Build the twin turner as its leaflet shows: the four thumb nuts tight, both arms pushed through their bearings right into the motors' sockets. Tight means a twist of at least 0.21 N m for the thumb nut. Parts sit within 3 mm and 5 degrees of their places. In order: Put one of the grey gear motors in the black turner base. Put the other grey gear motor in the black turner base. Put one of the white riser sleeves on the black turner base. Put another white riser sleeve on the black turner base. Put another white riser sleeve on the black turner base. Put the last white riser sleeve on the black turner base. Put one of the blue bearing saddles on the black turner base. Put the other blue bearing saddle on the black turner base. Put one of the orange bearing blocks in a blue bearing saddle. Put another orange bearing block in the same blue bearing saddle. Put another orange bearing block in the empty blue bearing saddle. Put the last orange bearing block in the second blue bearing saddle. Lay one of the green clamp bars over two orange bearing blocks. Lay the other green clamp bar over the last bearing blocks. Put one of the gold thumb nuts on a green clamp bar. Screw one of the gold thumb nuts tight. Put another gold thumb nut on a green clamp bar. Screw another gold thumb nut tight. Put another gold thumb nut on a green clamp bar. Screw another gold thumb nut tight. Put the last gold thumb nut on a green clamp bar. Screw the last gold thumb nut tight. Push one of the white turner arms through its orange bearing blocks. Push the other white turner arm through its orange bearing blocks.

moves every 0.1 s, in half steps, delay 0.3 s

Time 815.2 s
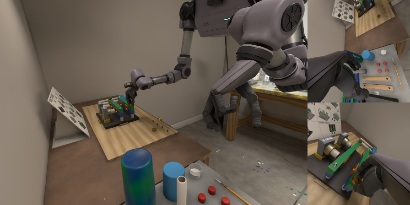C519 R456582490500600500446500584020t511529624i522564625m505564624r489540560l473538555e546533502 L546543328517592466587470461065t515493625i524414625m505413625r489460566l473463560e616526373

R500498500500544500500t513531488r500501498
R499498498500532500500t514531487m500489495l500501499
R492498498500516500500i498481493m500495498r500501499
hold
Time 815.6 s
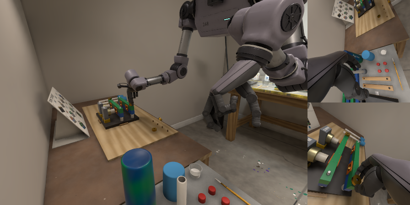C519 R456582490501600501479499598017t509530623i522565626m505560624r488542557l473539552e538532496 L546543328517592466587470461065t515493625i524414625m505413625r489460566l473463560e616526373

hold
Rt514529488i498480493l500501499
Rt507515496i499490497m500497499
Rt499500500i500499500m500499500l500499500
Rt500499500i500501500m500501500l500499501
hold
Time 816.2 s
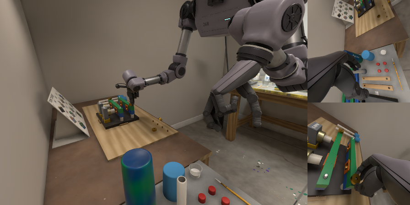C519 R457582490501600501490499599015t510531623i522565626m505559623r488543556l472540551e535531494 L547543328517592466587470461065t515493625i524414625m505413625r489460566l473463560e616526373

Rt502501500i500501500m500501500
R494498499t502500500i500501500m500501500
Rt503496500i500505500m500505500r500500501
Rt506494500i501506499m500509500r500498505l500499504
Rt507494501i500504500m500511501r500497506
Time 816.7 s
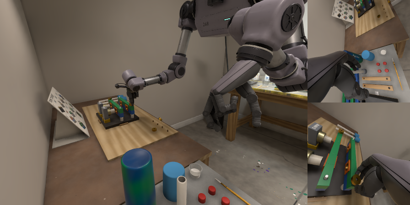C519 R456582490501600501490499599021t508528623i522567626m505561624r488543556l472539552e535531494 L546543328517592466587470461065t515493625i524414625m505413625r489460566l473463560e616526373

Rt504497501i500501500m500506502r500498507l500499505
R500500500500484500500r500499505l500499504
R500500500500454500500t500501500m500499500r500500504
R503502501500430500500m500499500l500500502
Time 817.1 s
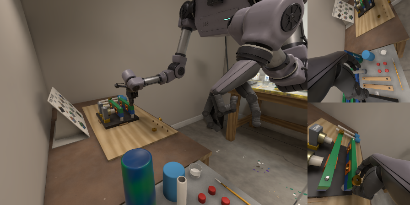C519 R456582490501600501490499599033t513522624i523572625m505570624r489541560l473538555e534531494 L546543328517592466587470461065t515493625i524414625m505413625r489460566l473463560e616526373

R503502501498420501500
R500500500498430501500t500504500i500496500m500497500
R500498500500446500500t500507500i499492500m500493500
R500498500500464500500t500510500i499490500m500490500
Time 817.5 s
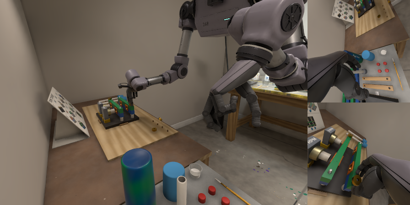C519 R456582490501600501462499593035t515522624i523572626m505572625r489540566l473537559e541533497 L546543328517592466587470461065t515493625i524414625m505413625r489460566l473463560e616526373

Rt500510500i499494500m500490500
Rt500499500i500499499m500495500
Rt501512496i499491497m500496497r500500499l500500499
Rt502524491i499485495m500491494r500500497l500500497
